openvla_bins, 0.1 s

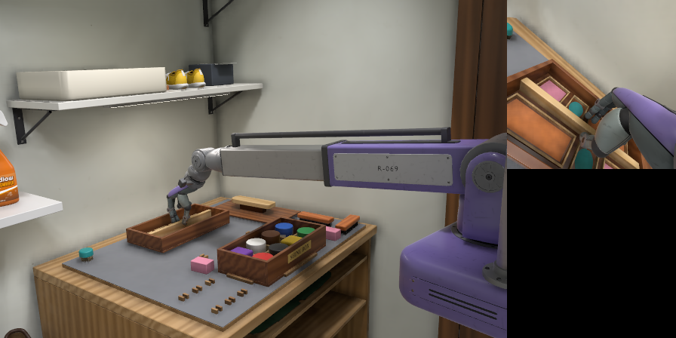R -233 159 1479, 3 97 22, -81 -10 58, 25, tips 15 28 122, 23 68 123, 6 68 123, -9 32 78, -18 32 70. Base. Camera 535, -3 -97 -22

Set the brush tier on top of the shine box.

128 130 129 128 128 128 69 128 128 128 128 128 128 128 128 128 128 128 128 128 128 128 128 128 128
